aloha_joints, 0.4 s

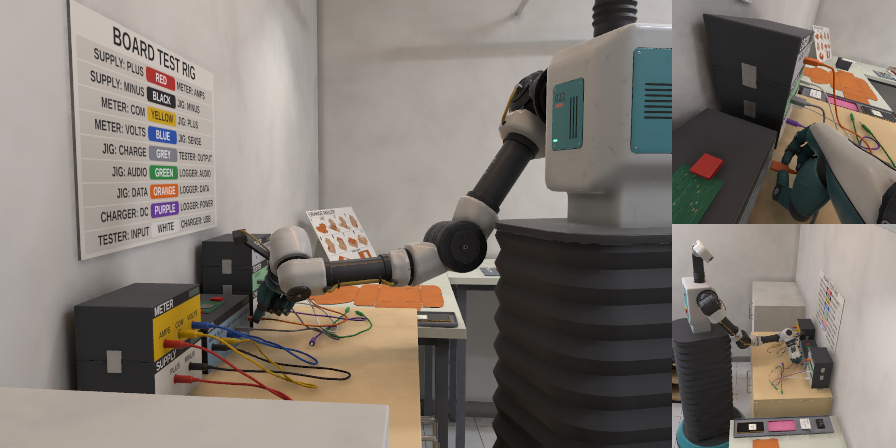R joints 30 -5 57 -50 -82 124, 563 -317 904, 40 -17 -90, -32 -95 4, 2, tips 17 34 107, 19 57 108, 6 45 63, -10 43 56, -22 42 51. Torso joints 449. Base. Camera 604 843 1198, -18 -98 -8, -98 18 -1
[0.521, -0.087, 0.995, -0.880, -1.436, 2.168, 0.02, 0.017, 0.034, 0.107, 0.019, 0.057, 0.108, 0.006, 0.045, 0.063, -0.010, 0.043, 0.056, -0.022, 0.042, 0.051, 0.449, 0.000, 0.000, 0.000]

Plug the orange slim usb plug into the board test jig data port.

[0.557, -0.081, 0.964, -0.847, -1.466, 2.122, 0.00, 0.022, 0.054, 0.095, 0.023, 0.038, 0.094, 0.006, 0.045, 0.063, -0.010, 0.043, 0.056, -0.022, 0.042, 0.051, 0.449, 0.000, 0.000, 0.000]
